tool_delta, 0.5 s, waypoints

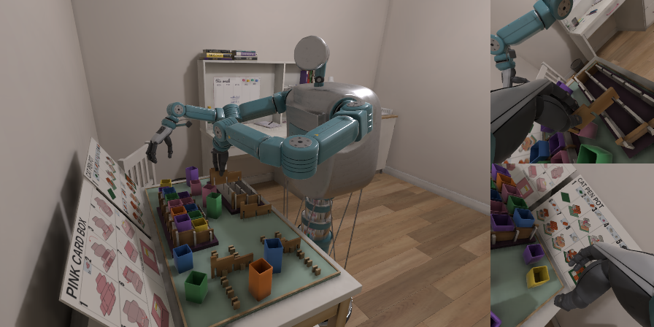R -361 403 1079, 0 100 1, -63 0 -77, 63, tips 15 8 124, 24 85 125, 7 85 125. L -90 402 929, 0 100 0, 44 0 -90, 1, tips 15 -39 124, 24 -55 125, 7 -55 125. Base. Camera 564, 1 37 93, 100 -2 0

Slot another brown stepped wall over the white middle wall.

R500500500500500500499t500500500i500500500m500500500 L561348515500500500499t501487495i499506498m499506498 B500500500
